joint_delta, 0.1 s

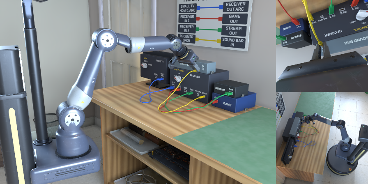R joints 1 33 57 15 43 -20, 732 24 197, 74 16 -66, -21 98 0, 11. Torso joints 275. Base. Camera -114 -1179 478, 38 89 -27, 92 -40 -1

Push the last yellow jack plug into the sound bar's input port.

R500502499503495499489 B500500500
